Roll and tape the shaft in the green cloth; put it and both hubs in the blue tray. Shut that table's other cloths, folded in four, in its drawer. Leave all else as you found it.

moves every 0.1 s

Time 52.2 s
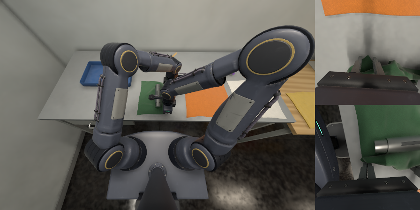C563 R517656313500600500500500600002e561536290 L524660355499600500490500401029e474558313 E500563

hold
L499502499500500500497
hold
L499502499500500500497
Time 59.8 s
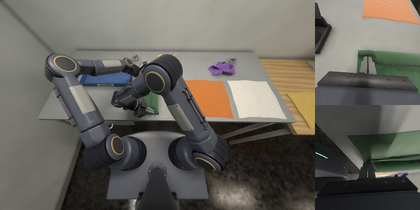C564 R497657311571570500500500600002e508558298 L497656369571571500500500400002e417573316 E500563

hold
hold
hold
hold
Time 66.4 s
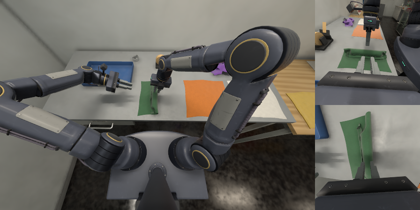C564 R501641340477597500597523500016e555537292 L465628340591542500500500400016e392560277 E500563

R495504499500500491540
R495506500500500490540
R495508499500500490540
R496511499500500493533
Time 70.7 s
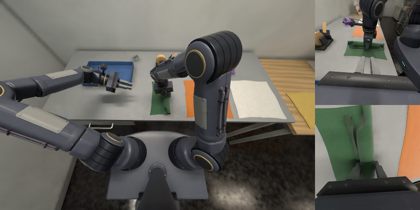C564 R520656340525597500597475500042e534542295 L465628340591542500500500400016e392560277 E500563

R509499499
R506500499
hold
R502500499500500499500
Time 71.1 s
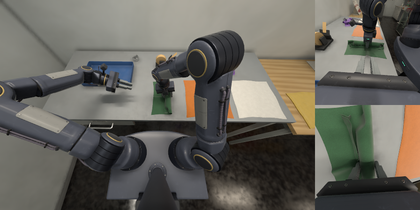C564 R522656340525597500597475500042e535542295 L465628340591542500500500400016e392560277 E500563

hold
hold
R502500499500500500513
hold
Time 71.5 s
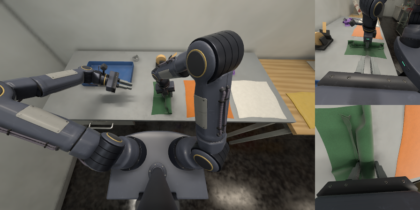C564 R522656340525597500597475500042e535542295 L465628340591542500500500400016e392560277 E500563

hold
hold
hold
hold
hold
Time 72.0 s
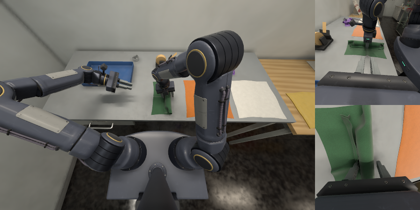C564 R522657340526597500597474500055e534542295 L465628340591542500500500400016e392560277 E500563

hold
hold
hold
R501499499
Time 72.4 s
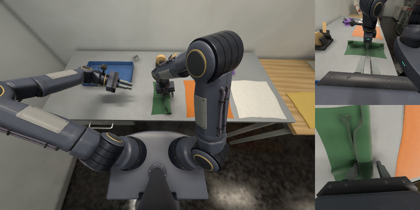C564 R522657340526597500597474500055e534542295 L465628340591542500500500400016e392560277 E500563

hold
L501499499500500500540
R500496499 L501499499500500500540
R499491499 L501499499500500500540
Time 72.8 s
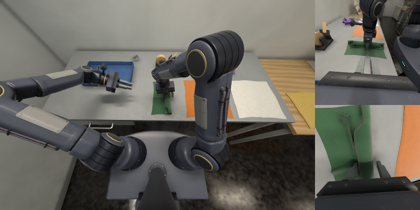C564 R522656340526597500597474500055e535541295 L465628340591542500500500400016e392560277 E500563

R496484499 L501499499500500500540
R495478499 L501499499500500500540
R497474501 L501500499500500500540
R501474504 L501500499500500500528
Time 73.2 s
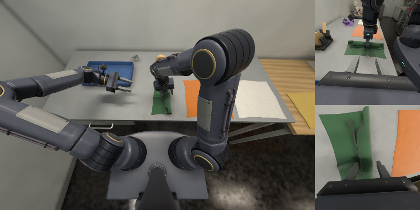C564 R520648341526597500597474500055e537539291 L465628340591542500500500400056e392560277 E500563

R506476508501500503500
R511478513503500506500
R520479519505500510500
R527478525507499513500 L502499499
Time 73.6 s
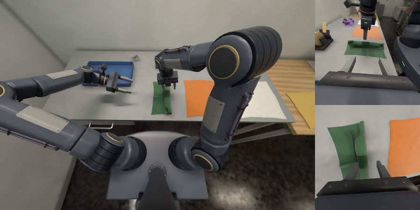C564 R524638346518598504598482499055e546535288 L465628340591542500500500400070e392560278 E500563

R532478528507499514500 L505499499
R533479528507499514500 L509500499
R533479528507499514500 L517502499
R533478530507499514500 L527504498e500506510
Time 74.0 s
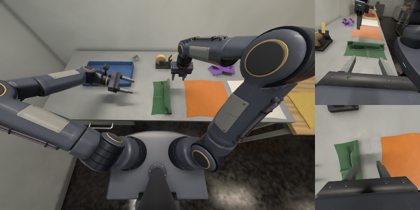C564 R537629358497599514600503500055e562534285 L469628340591542500500500400070e392560279 E500563

R531479531507499513500 L537506498
R529480534508499514500 L543508499
R521485538507501515500 L547508499
R512489543506502516500 L548508499
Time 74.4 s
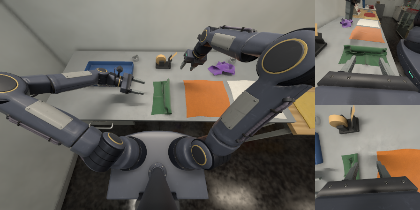C563 R548622373477594523597523502055e572537287 L486632340591542500500500400070e394564287 E500563

R501496547506503516500 L549508499
R494500549506503516500 L549508499
R490503550505503516500 L549508499
R489503549504503515500 L548509499e519515533
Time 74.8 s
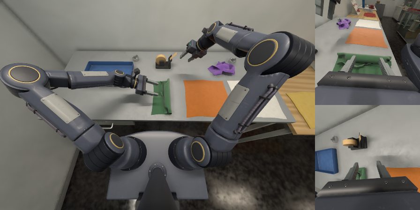C564 R547621394457585531589545501055e575546301 L506635340591542500500500400070e400569301 E500563

R489503542504503513500 L548509499e522517533
R490502536504503511500 L549508499e526517533
R493501525503502508500 L547508499e529515531
R495500515502501505500 L545508499e531514528
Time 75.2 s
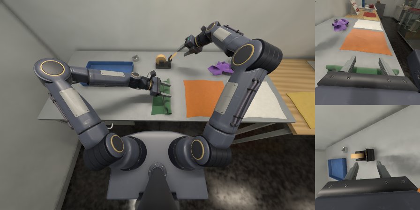C564 R543622409446576536581558500055e577557312 L527639340591542500500500400070e410575314 E500563

R498500506501501503500 L537509499e527514523
R499499501 L527510500e522515518
L517512500e513515513
R499499499 L507514500e505516509
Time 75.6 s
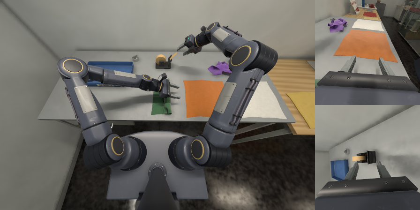C564 R543623411444574537580560500055e577558313 L539644340591542500500500400070e419581322 E500563

L499515499e500517506
L494515499e495515503
L493514499e495513502
L494511499e496510501
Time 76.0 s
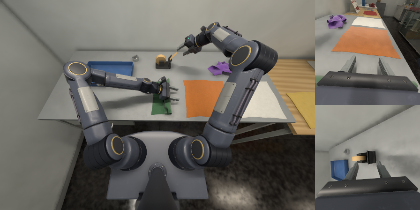C564 R543623411444574537580560500055e577558313 L538650340591542500500500400070e418587323 E500563

L497506499e498506501
Le498502500
hold
hold
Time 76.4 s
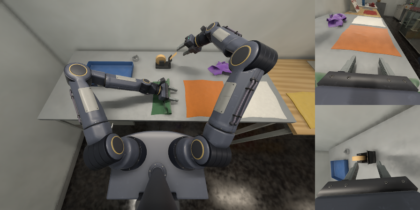C564 R543622411444574537580560500055e577558313 L537652340591542500500500400070e417589324 E500563

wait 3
R499499499 L499500499
R498499499
hold
L499499499
hold
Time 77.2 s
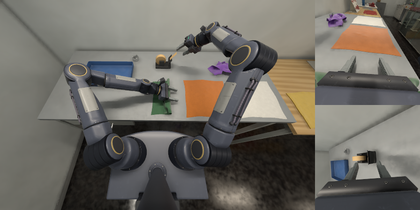C564 R542622411444574537580560500055e577558313 L537652340591542500500500400070e417589323 E500563

hold
L500500499
L499502499
L498503500
L498503500
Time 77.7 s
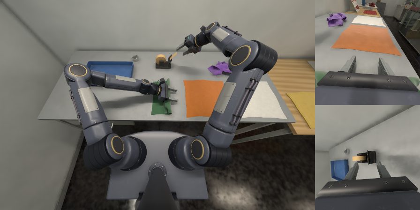C564 R542622411444574537580560500055e577558313 L536653340591542500500500400070e417590324 E500563

L499501499
hold
hold
L495498499
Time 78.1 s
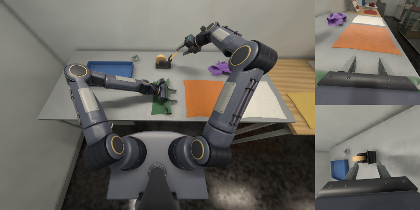C564 R542622411444574537580560500055e577558313 L536653340591542500500500400070e417590324 E500563

L490498499
L486497499
L485497499
L483496499
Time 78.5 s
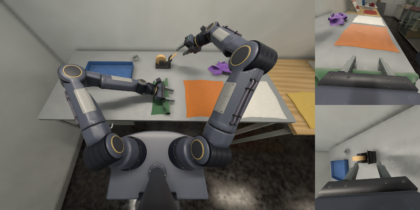C564 R542622411444574537580560500055e577558313 L530652340591542500500500400070e413588321 E500563

L483496499
L483496500
L484497500
L483497500
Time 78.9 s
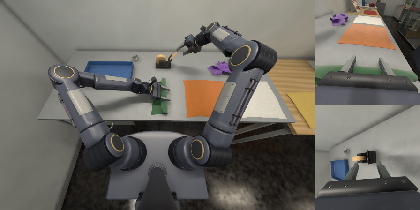C564 R542622411444574537580560500055e577558313 L524650340591542500500500400070e408585317 E500563

L483497499
L483497499
L483497499
L484496499
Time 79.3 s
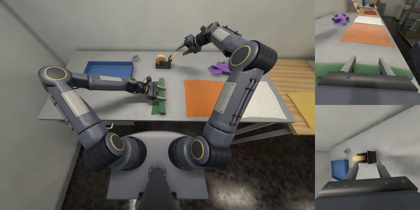C564 R542622411444574537580560500055e577558313 L517649340591542500500500400070e404583313 E500563

L484496499
L486497499
L489498500
L493498500
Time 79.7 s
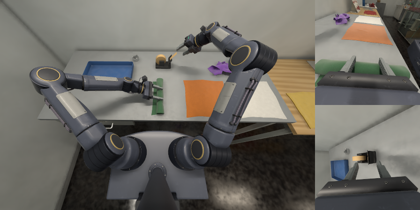C564 R542622411444574537580560500055e577558313 L512648340591542500500500400070e401580309 E500563

hold
L500499499
hold
hold
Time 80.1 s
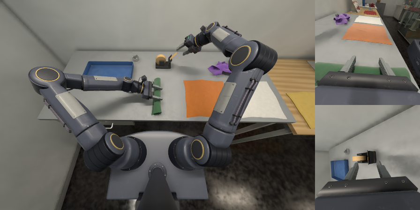C564 R542622411444574537580560500055e577558313 L511648340591542500500500400070e400580309 E500563

hold
hold
hold
hold
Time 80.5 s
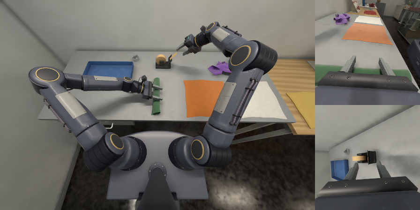C564 R542622411444574537580560500055e577558313 L511648340591542500500500400070e400580309 E500563

hold
hold
L501500499500500499500
L502500499500500497500
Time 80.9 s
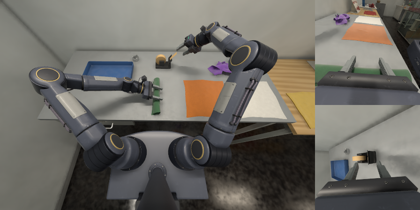C564 R542622411444574537580560500055e577558313 L512648340591541500500500400070e400580309 E500563

L504499499500500494500
L505499499500500492500
L506500499501500490500
L506500499501500490500
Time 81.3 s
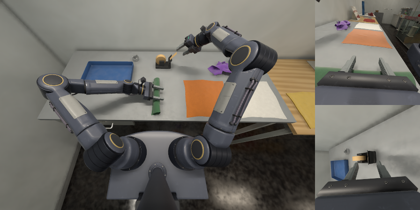C564 R542622411444574537580560500055e577558313 L514648340595530500500500400070e397590310 E500563

L504500499500500492500e492530501
L502500499500500496500
L501502499500500498500
L501503499
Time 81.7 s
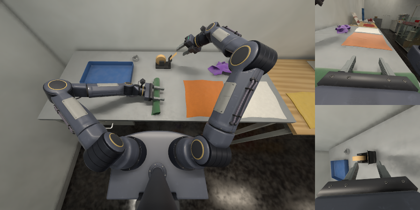C564 R542623411444574537580560500055e577558313 L515649340597524500500500400070e394599310 E500563

L500504499
L499503499
hold
hold
L497500499
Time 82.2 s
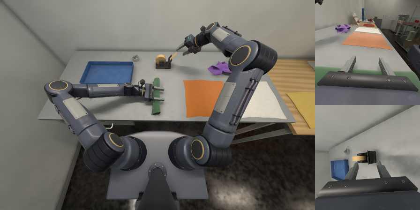C564 R542623411444574537580560500055e577558313 L514650340597524500500500400070e394600310 E500563

L494499499
L492499499
L491499499
L491499499
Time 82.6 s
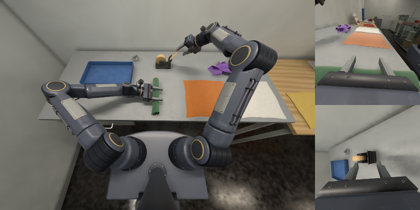C564 R542623411444574537580560500055e577558313 L512649340597524500500500400070e393599308 E500563

L492499499
L492499499
L491499499
L491500499
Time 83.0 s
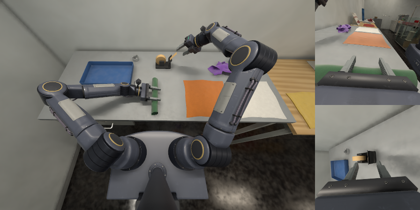C564 R542623411444574537580560500055e577558313 L508649340597524500500500400070e391597306 E500563

L491500499
L491500500
L491500500
L491500499
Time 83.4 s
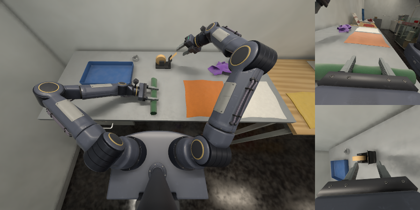C564 R542623411444574537580560500055e577558313 L505648340597524500500500400070e390596304 E500563

L491500499
L492500500
L493500500
hold
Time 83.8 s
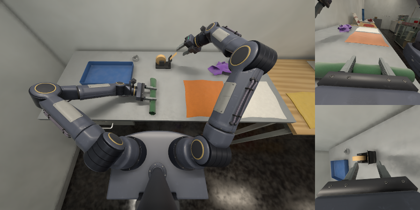C564 R542623411444574537580560500055e577558313 L502648340597524500500500400070e388595302 E500563

hold
hold
L501498499
L501496499
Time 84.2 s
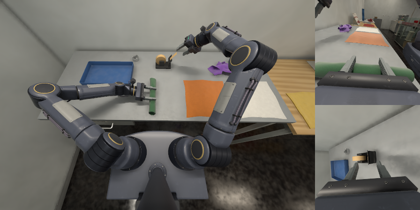C564 R542623411444574537580560500055e577558313 L501648340597524500500500400070e388594302 E500563

L503495499
L505495499
L510498499
L514502499
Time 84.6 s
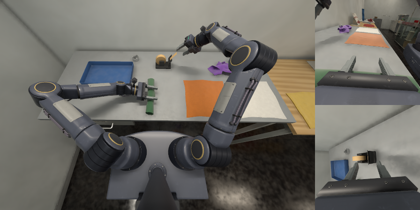C564 R542622411444574537580560500055e577558313 L504647340597524500500500400070e389594303 E500563

L517504499
L517504499
L513504499
L507504499
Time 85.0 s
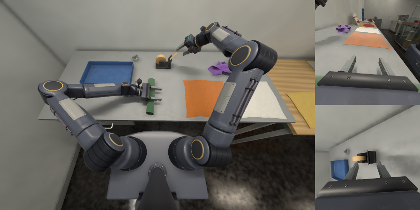C564 R542623411444574537580560500055e577558313 L510649340597524500500500400070e392597307 E500563

L502504499
L500503499
L499503499
L499503499
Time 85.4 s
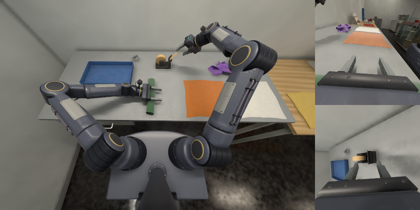C564 R542623411444574537580560500055e577558313 L510650340597524500500500400070e392599308 E500563

hold
hold
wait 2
L497499499
L494498499
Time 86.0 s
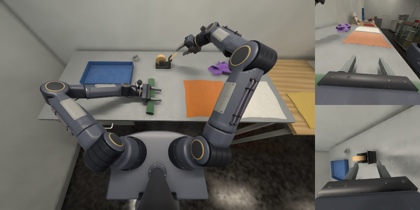C564 R542623411444574537580560500055e577558313 L510651340597524500500500400070e392599307 E500563

L491498499
L490498499
L489498499e494499493
L489498500
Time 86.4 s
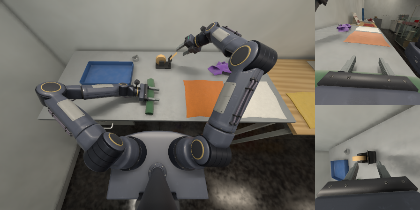C564 R542623411444574537580560500055e577558313 L506650340597524500500500400070e390597305 E500563

L489498500
L489499499
L489499499
L489499499
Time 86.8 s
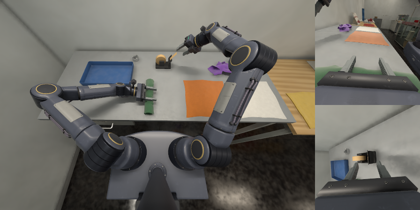C564 R542623411444574537580560500055e577558313 L501650340597524500500500400070e388596302 E500563

L490499499
L490499499
L490498499
L490498499
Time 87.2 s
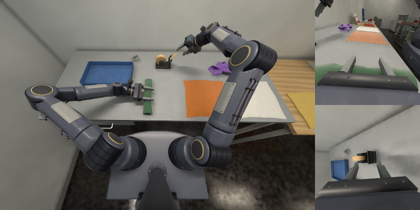C564 R542623411444574537580560500055e577558313 L497649340597524500500500400070e386594299 E500563

L489498499
L489498499
L490498499
L490498499
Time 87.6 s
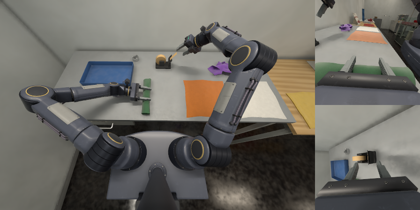C564 R542623411444574537580560500055e577558313 L492648340597524500500500400070e385592296 E500563

L490498500
L489499499
L489499499
L490498499
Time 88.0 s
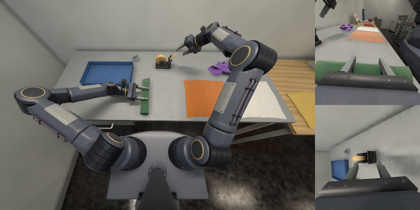C564 R542623411444574537580560500055e577558313 L488648340597524500500500400070e384591294 E500563

L491498500
L492499499
L495499499
hold
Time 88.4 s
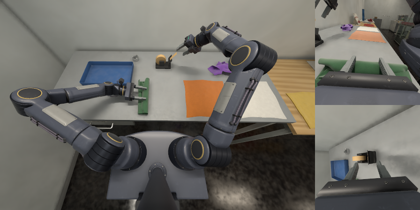C564 R542623411444574537580560500055e577558313 L485647340597524500500500400070e383590292 E500563

L500500499
hold
hold
hold
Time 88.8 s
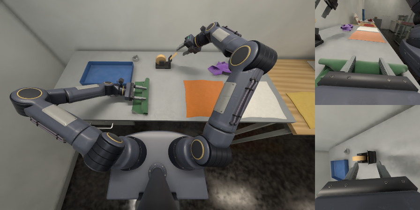C564 R542623411444574537580560500055e577558313 L485647340597524500500500400070e383590292 E500563

hold
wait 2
L500497499500500502503
L500493499500500504500
L501488499500500506500
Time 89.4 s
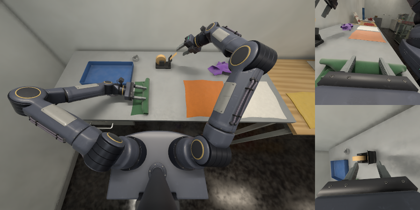C564 R543623411444574537580560500055e577558313 L484646340596526500500500400070e384587292 E500563

L501485499501500508500e508474496
L501487499502502508500
L501491498504504507500
L501496498506507507500
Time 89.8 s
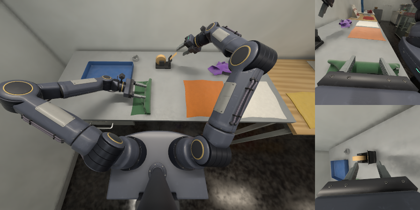C564 R542623411444574537580560500055e577558313 L485642340593537498497502400073e387577291 E500563

L500498497509509508500
L500498498510511509500
L500498498510511510500
L500498498511511511500
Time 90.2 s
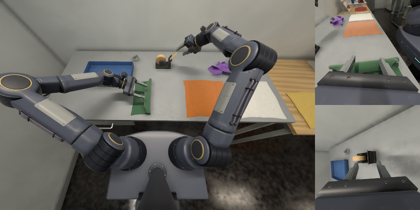C564 R542623411444574537580560500055e577558313 L485641339587549491482514403073e392570292 E500563

L500498497511512511500
L499498498511512510500
L499498499510511510500
L499498498510511510500
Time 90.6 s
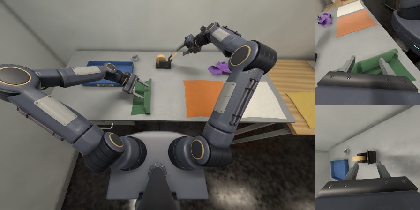C564 R542623411444574537580560500055e577558313 L484641339577563486464525410073e398563293 E500563

L500497498511512511500
L500497499511511511500
L500497499511511510500
L499498499510511510500
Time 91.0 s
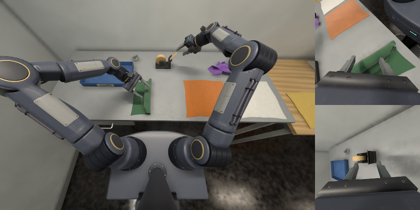C564 R542623411444574537580560500055e577558313 L484640339563576486445531422073e404557293 E500563

L499498499510512510500
L499498500510512511500
L499498500511511510500
L498498500511511510500
